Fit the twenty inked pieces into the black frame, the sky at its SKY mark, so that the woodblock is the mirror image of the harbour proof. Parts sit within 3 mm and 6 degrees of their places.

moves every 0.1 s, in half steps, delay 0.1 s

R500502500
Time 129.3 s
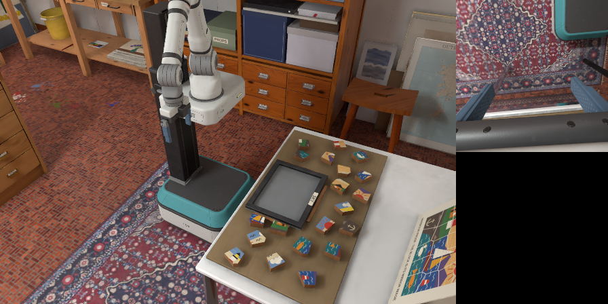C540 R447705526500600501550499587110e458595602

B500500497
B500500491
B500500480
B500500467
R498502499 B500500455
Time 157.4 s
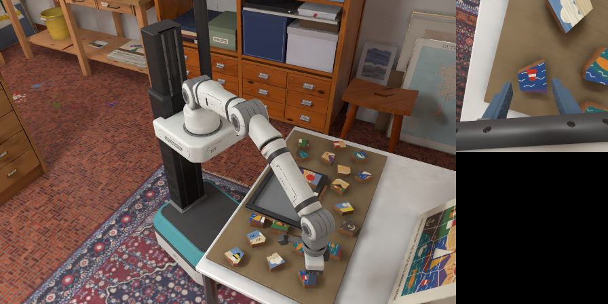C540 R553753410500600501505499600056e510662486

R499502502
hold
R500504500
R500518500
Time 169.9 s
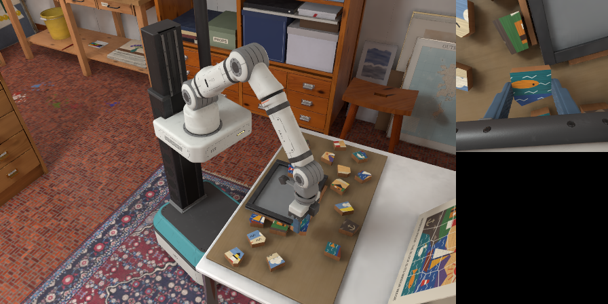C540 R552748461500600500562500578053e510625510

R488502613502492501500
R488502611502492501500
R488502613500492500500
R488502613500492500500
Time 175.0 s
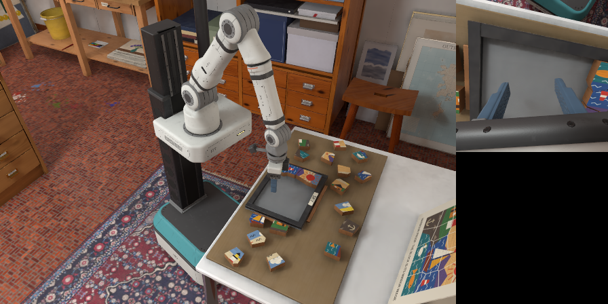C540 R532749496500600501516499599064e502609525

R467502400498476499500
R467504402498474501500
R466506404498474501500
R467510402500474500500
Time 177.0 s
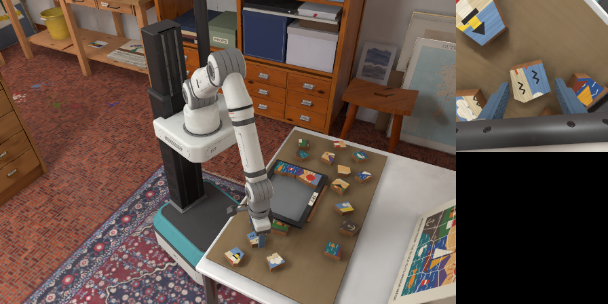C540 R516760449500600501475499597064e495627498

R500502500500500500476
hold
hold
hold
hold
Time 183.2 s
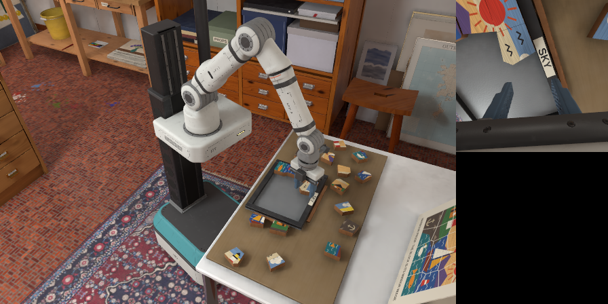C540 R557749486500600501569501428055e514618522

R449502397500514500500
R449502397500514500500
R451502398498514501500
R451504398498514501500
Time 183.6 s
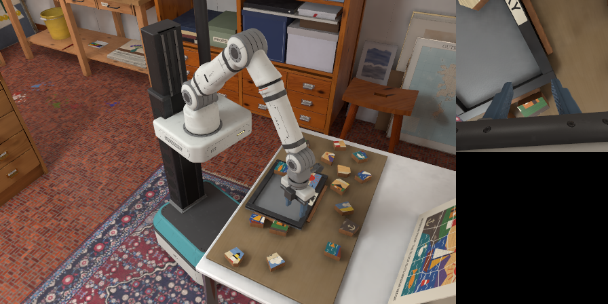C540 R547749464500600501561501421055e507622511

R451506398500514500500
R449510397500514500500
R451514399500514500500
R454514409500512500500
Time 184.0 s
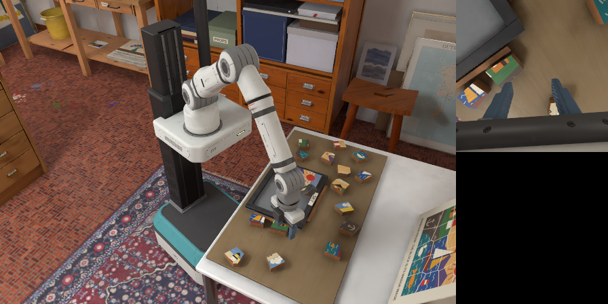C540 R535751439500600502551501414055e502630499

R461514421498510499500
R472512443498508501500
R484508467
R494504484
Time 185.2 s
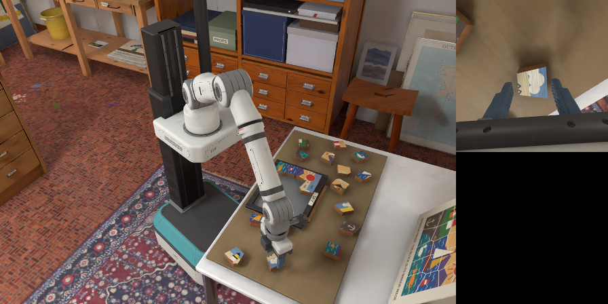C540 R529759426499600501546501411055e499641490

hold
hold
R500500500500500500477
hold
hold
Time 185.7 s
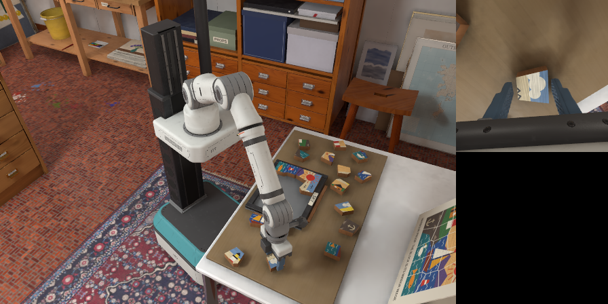C540 R529760426499600501546501411055e500641490

hold
hold
hold
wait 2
R500484500
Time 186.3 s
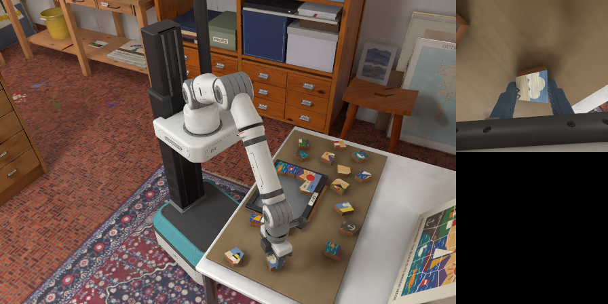C540 R529760426499600501546501411043e500641490

R500464500
R501448504500498500500
R505446514500496500500
R514464531500492500500
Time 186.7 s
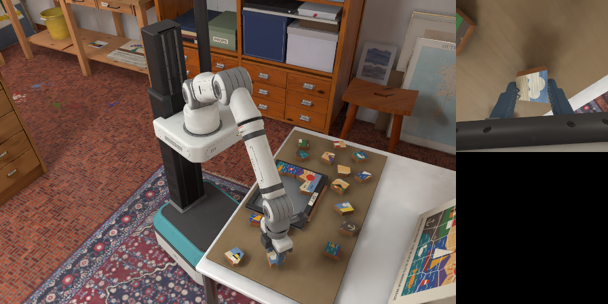C540 R529752427500600501546501411043e498635493

R524484550500488500500
R534498572500482500500
R541502586502478501500
R545502593502476501500
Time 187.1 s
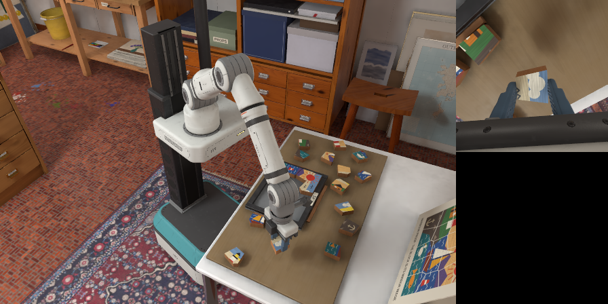C540 R536749441499600501557501418043e502628501

R545502593500476500500
R545502595500476500500
R545502595502476499500
R545504593502476499500
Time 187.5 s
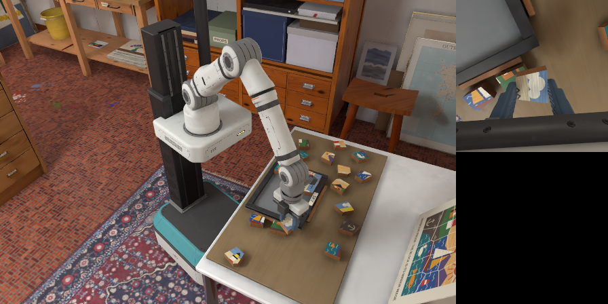C540 R546749461499600501571501430043e508622511

R545506595500476500500
R546508596500476500500
R545512593502476501500
R539512583502478501500
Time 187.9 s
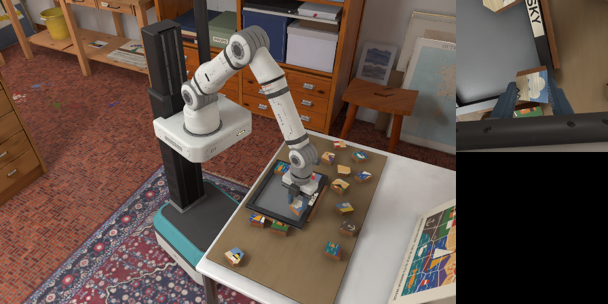C540 R554750479499600501581501441043e514619521

R534512573501482498500
R525510554501488498500
R514508533502492501500
R507504512502496501500
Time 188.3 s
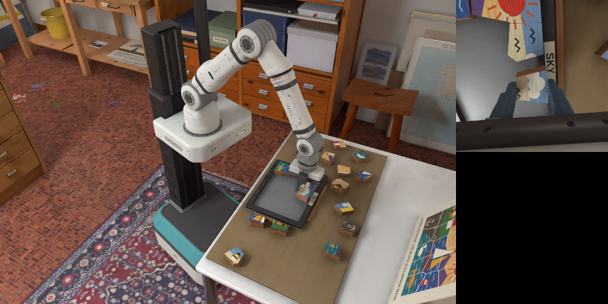C540 R560751493499600501587501451043e518618526

hold
R500502500
hold
hold
R500504500
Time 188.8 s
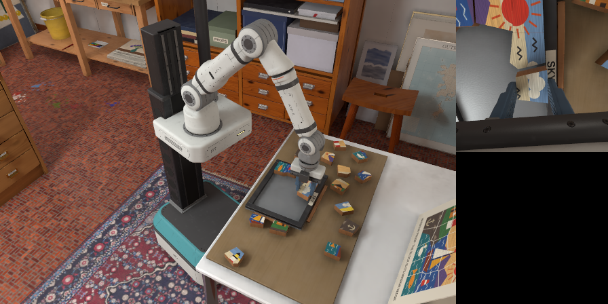C540 R561752494499600501588501452043e518618526

R500510500
R500518500
R500524500
R500526500
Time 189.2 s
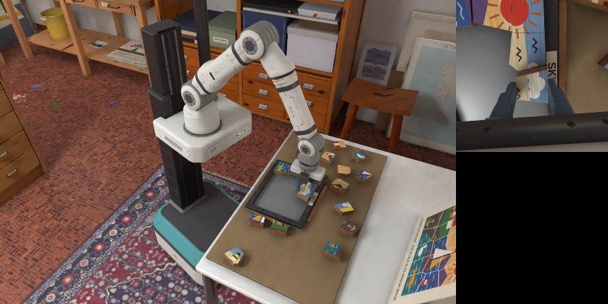C540 R561755494499600501588502452043e520620525

R502524501
R502518501
R502512501
hold
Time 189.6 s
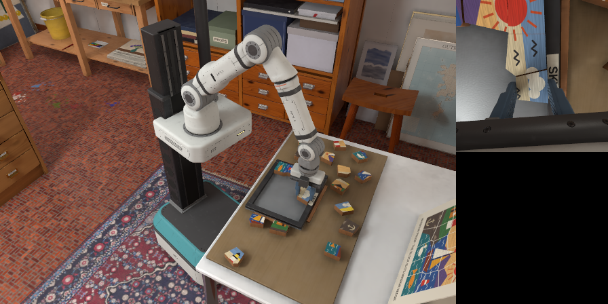C540 R561758494499600501588501452043e521622524

hold
hold
R500502500500500500510
R500502500500500500508
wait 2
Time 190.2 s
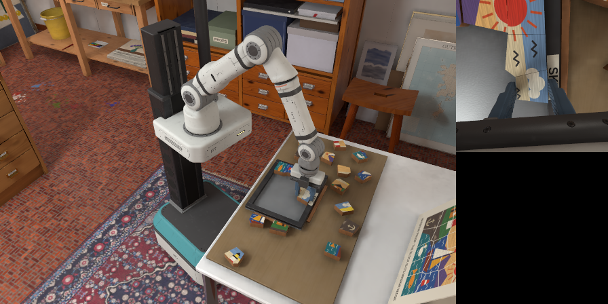C540 R561759494499600501588502453052e522622524

hold
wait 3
R499488502
R501472502
R508458508500498500500
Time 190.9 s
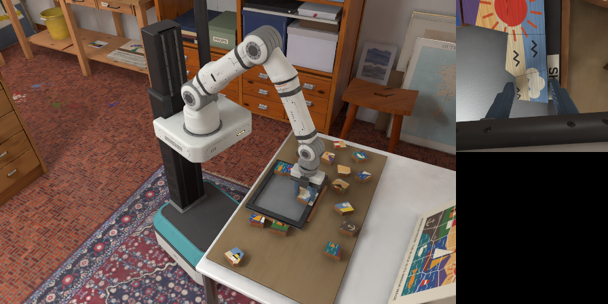C540 R561757494499600501588502452051e520621525

R519456515500496500508
R538470529500492500500
R556488544500488500500
R571500559500484500500
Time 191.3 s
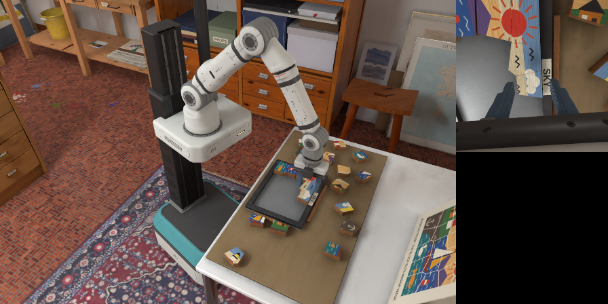C540 R569749500499600501591501457059e521618531

R580502565500480500500
R581504568500480500500
R584508566501480498500
R583512568501480498500
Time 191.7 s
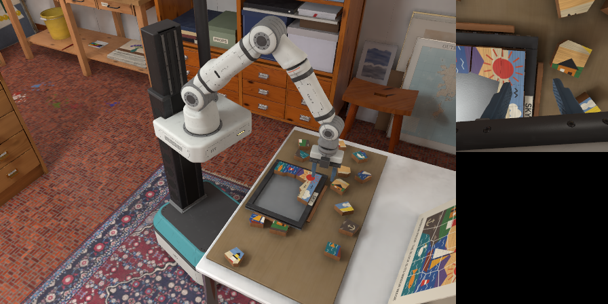C540 R586750514499600501596501471059e530622539

R582512566500482500500
R572514561500484500500
R562514552501484498500
R544510537501488498500
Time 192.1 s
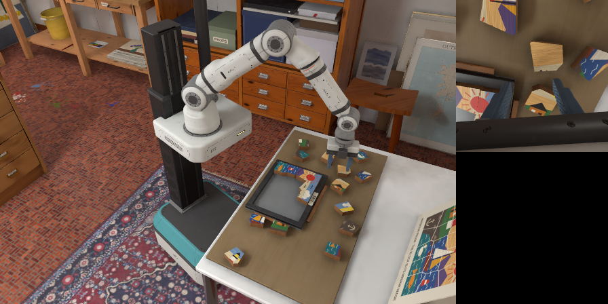C540 R600752526498600500598502482059e539628546

R527508522501494498500
R514504510
hold
R500502500500500500500
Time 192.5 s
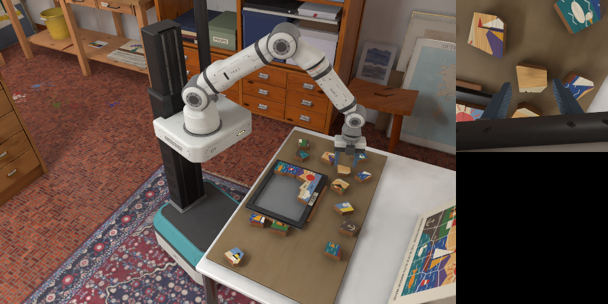C540 R605753530499600500599501486059e541630548

hold
R500504500
R500518500
R500532500500502500500
R500538500
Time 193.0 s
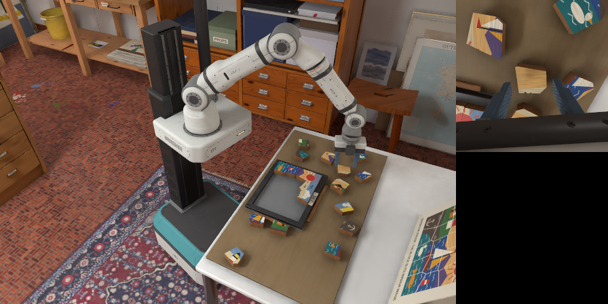C540 R605755530499600500599501486059e542632547

R500534500
R500520500
R500508500
hold
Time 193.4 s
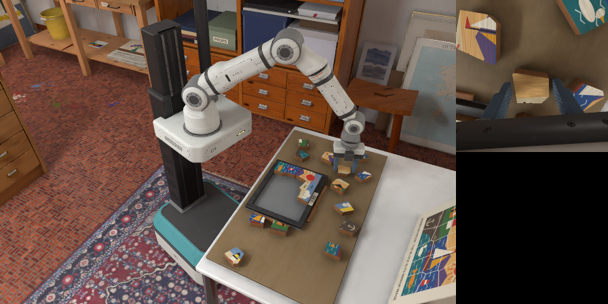C540 R605760530499600500599501485059e544635547

R498502499500500500476
R500502500
hold
hold
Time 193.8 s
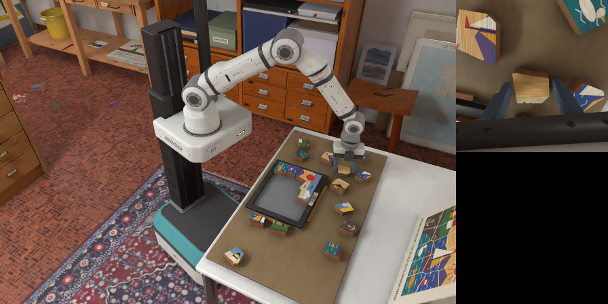C540 R605760530499600500599501485051e544635547

hold
hold
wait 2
R500484500
R498464499
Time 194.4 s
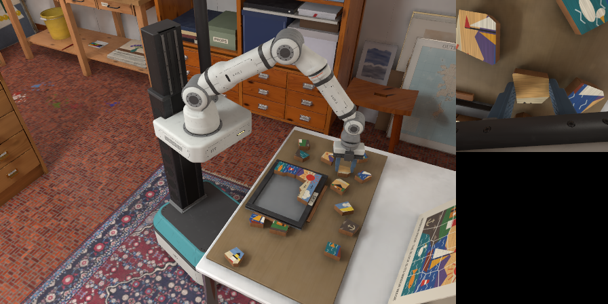C540 R605759530499600500599501485047e543634547

R494448498500498500500
R487446494500492500500
R473464484500482500500
R453486475500470500500
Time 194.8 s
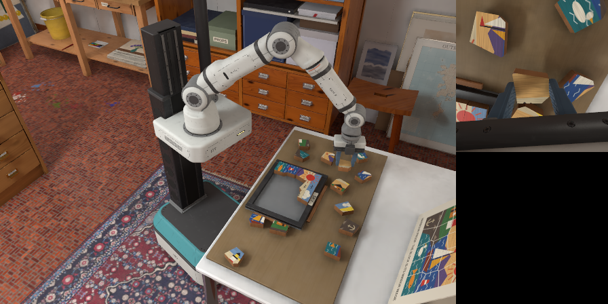C540 R603750529500600500599501490047e538627547

R433498465500456500500
R420500458500446500500
R413502454500442500500
R411504453499442502500
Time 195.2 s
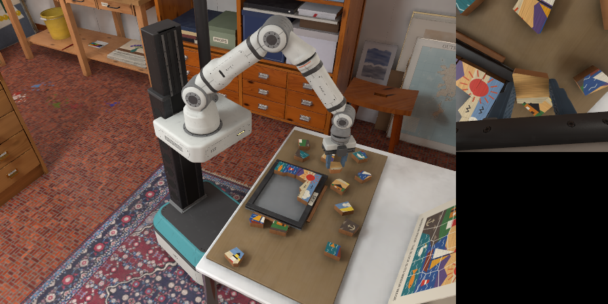C540 R589749521500600501597500523047e530620542

R411504453499440502500
R409506452499440502500
R410508451500440500500
R414510452498442499500
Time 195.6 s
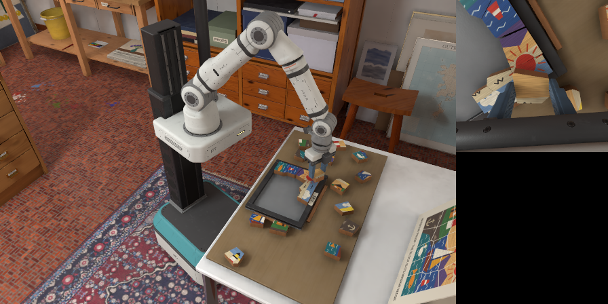C540 R570749511500600501578500562047e521615536

R420512458498446501500
R431512465499454502500
R451512474499468502500
R471508484500480500500
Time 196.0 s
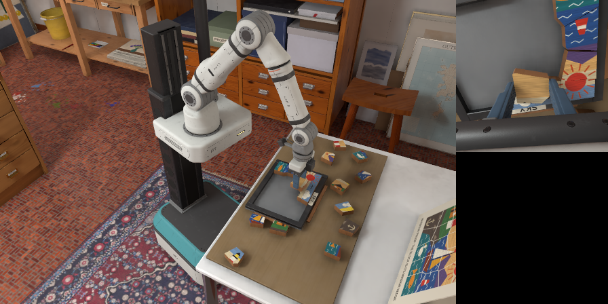C540 R554751502500600501551499586047e515614530

R487506494500490500500
hold
hold
hold
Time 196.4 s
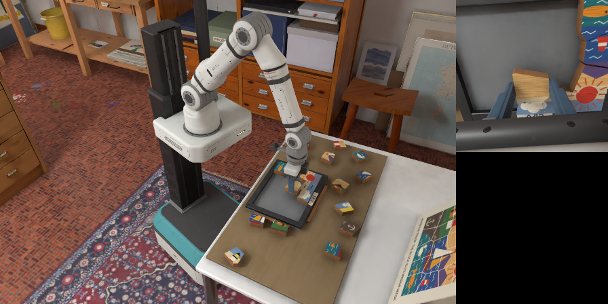C540 R551752501500600501545499589047e514614529

R500504500
R500508500
R500516500
R500524500
R500528500
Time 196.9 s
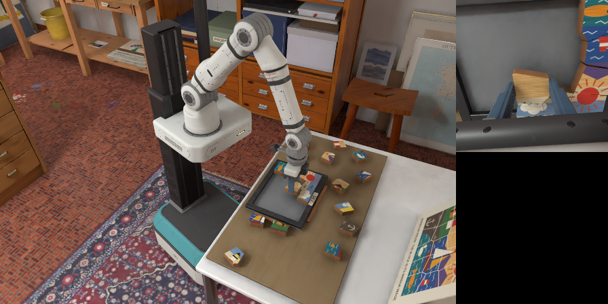C540 R551754501500600501545499589047e516615528

R500524500
R502518501
R502512501
hold
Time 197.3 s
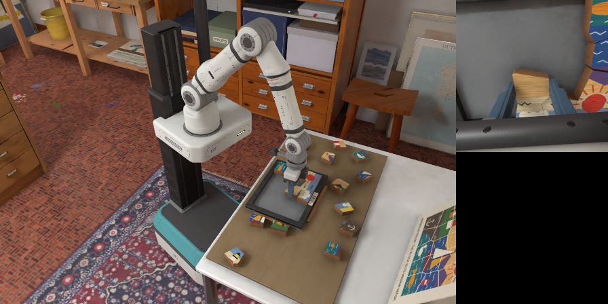C540 R552758501500600501545499589047e518618527

R500504500
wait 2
R500504500500500500510
R500504500500500500508
hold
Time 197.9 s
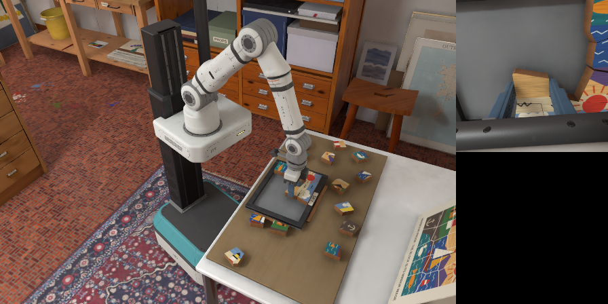C540 R552759501500600501545500589052e518618527

hold
hold
hold
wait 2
R500486500
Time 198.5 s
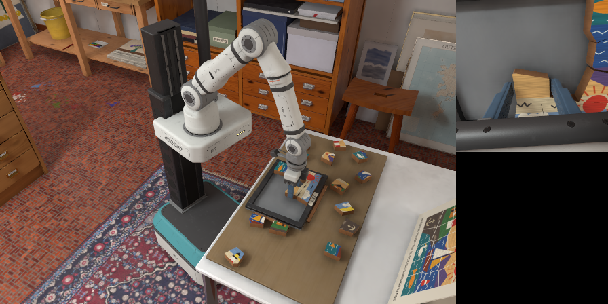C540 R552759501500600501545499589055e518618527

R501470498
R503458490500506500500
R506456477500514500506
R517470453500526500500
